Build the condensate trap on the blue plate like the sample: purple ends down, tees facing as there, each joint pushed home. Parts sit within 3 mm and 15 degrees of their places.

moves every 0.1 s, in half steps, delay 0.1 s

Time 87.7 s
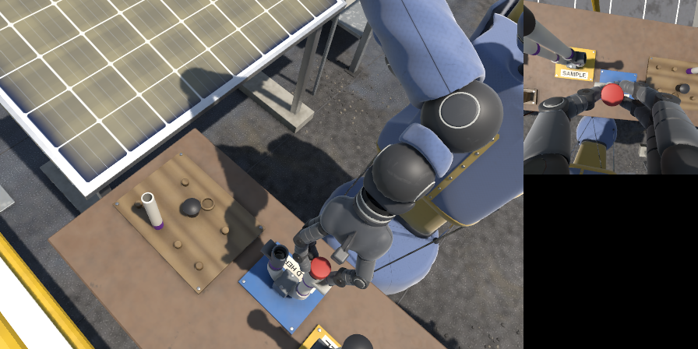C561 R542670298479596479424497565026t500475676i515523677m485525678e539575424

R503524499
R503530499t500527489i500479493m500475491
R500530500t500530486i500476491m500474490
R500528500t500533484i500473490m500471489
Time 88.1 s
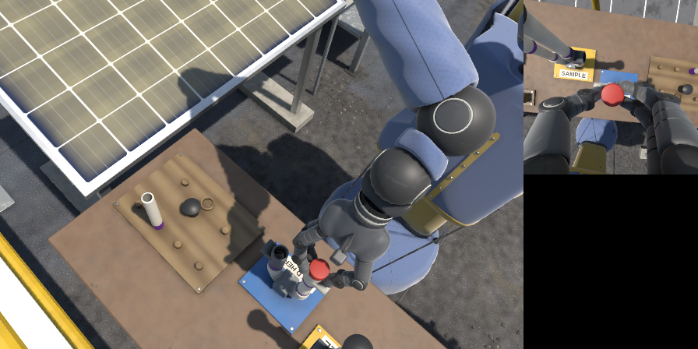C561 R542673298479595478424498565026t500476675i515524677m485526678e537576423

hold
hold
R500514500
R500502500
R500496500
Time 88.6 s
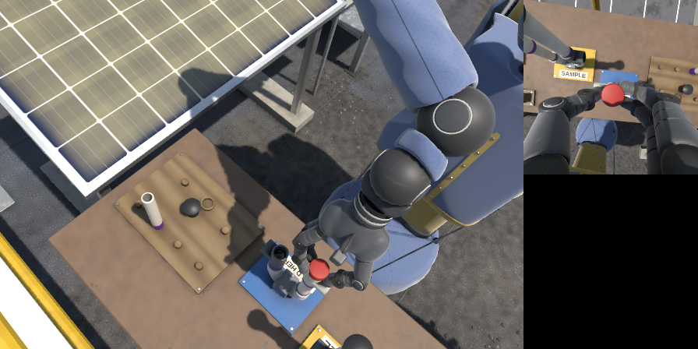C561 R542673298479595479424498565026t500476675i515523677m485526678e537577423

R502492501
hold
hold
hold
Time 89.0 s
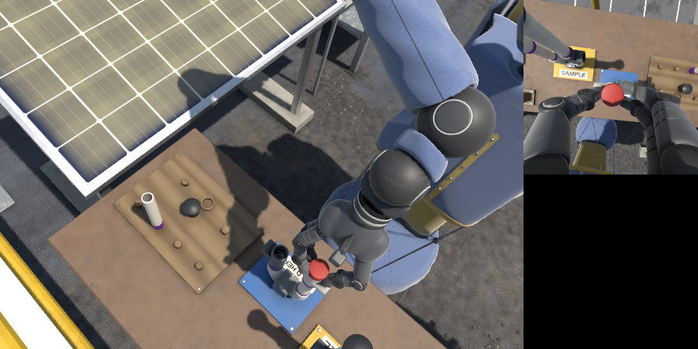C561 R542672298479596479424497565026t500476675i515523678m485525678e537576423

R503494499t500518493i500486495m500485495
R503496499t500500499i500499500m500499500
Rt500499500i500501500m500501500
R503494499t500498500i500503500m500503500
R504486500t500498500i500504500m500504500
R505476503t500492500i500509500m500508500
R504462509499500502500t500482501i500517500m500515500e512486519
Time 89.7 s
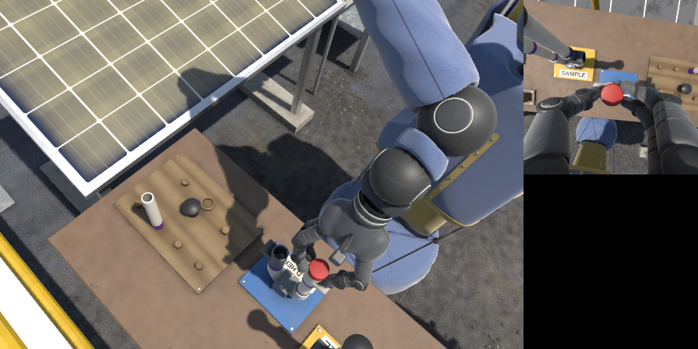C561 R542671298479596479424497565033t500472676i515526678m485529678e538576423

R500452516495500504500t500485501e514484531
R479454532490502508500e498492555
R455468545486502512500e481504579
R432486555479502516500e466516596
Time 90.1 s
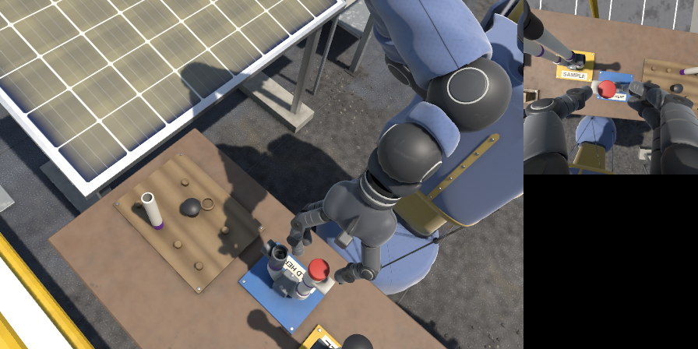C561 R540663302476594476424497565063t500457677i515542678m485542678e540573431

R420502560477502519500t500499500e459528606
R418512561475502522500e455538608
R419518559474504524500e454548605
R420520557474504524500e453554603
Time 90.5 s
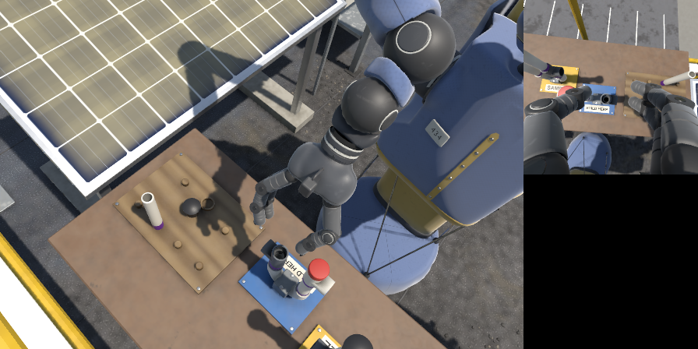C561 R522662315463584461425498567065t500456677i515543678m485543678e532578454

R420522557476504521500e455560599
R417522558481504517500e457566596
R415522557485504514500e454576589
R416520555488504512500e441598584
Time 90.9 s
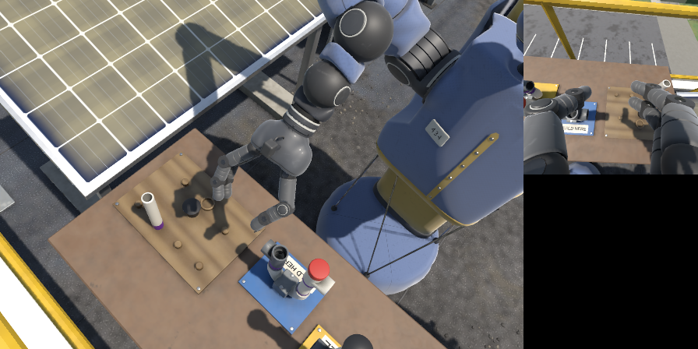C561 R503667327450570449428499569065t500455677i515543678m485543678e523590475

R415520557492504509500e448602581
R415524557494504506500e466588577
R418522552e478574573
R425524544499502502500e483566560
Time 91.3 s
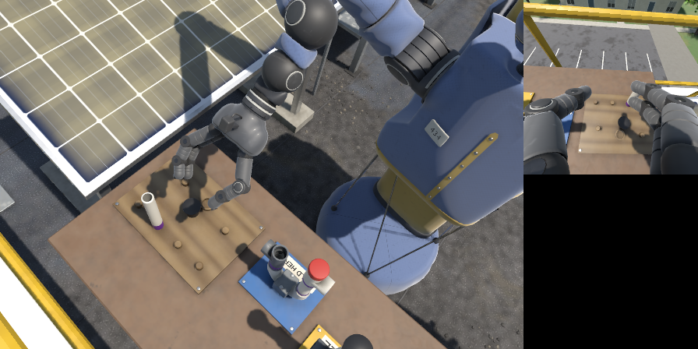C561 R484672340445563445429500571065t500455677i515543678m485543678e513610492

R429528537500502500500e486560547
R441530525500502500500
R457530514500502500500
R472526504
